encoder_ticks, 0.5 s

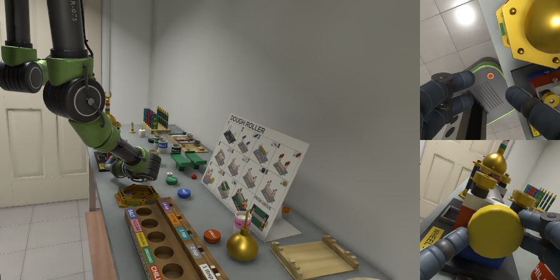R joints -17 -2 55 73 -81 -61, 346 84 75, 28 96 2, 83 -25 50, 41, tips 0 -26 142, 12 33 146, -12 33 146. L joints 50 -10 120 42 -105 103, 332 405 205, 0 0 -100, 77 -64 0, 28, tips 0 23 145, 12 -22 147, -12 -22 146. Torso joints 837. Base. Camera -110 -924 456, 65 71 -26, 75 -65 10
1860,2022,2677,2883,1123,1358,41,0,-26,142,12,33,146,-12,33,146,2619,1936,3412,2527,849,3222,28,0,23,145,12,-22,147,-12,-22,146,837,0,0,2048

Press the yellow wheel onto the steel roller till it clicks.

1885,2016,2690,2862,1098,1356,26,0,14,120,12,-7,130,-12,-7,130,2616,1934,3416,2526,850,3225,29,0,23,145,12,-23,147,-12,-22,146,837,0,1,2049
